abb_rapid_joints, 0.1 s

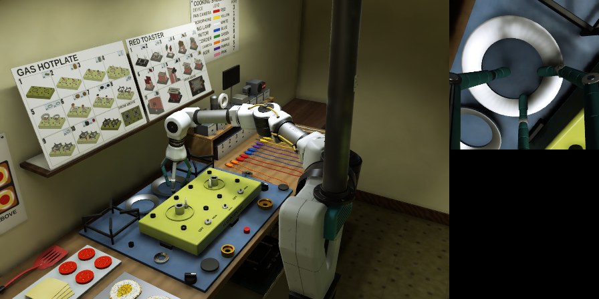R joints 96 39 -109 48 -78 73 6, 732 -351 26, 11 0 -99, -99 -1 -11, 48, tips 0 -31 199, 27 14 199, -26 13 199. Torso joints 341. Base. Camera -216 776 914, 48 -76 -44, -85 -53 -1
MoveAbsJ [95.8,39.4,-108.5,47.7,-77.9,72.9,6.5], vmax, fine, tool0;
g_MoveTo 48.2;
Set_thumb [0.0,-31.5,199.1];
Set_index [27.1,14.5,199.0];
Set_middle [-26.2,13.3,198.7];
Set_torso [341.2];
Set_base [0.0,0.0,0.0];

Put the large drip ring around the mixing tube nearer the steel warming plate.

MoveAbsJ [96.9,40.4,-110.7,50.8,-77.1,73.1,8.2], vmax, fine, tool0;
g_MoveTo 50.2;
Set_index [27.2,15.6,199.2];
Set_middle [-27.4,15.9,199.3];
Set_base [-0.1,-0.1,0.0];
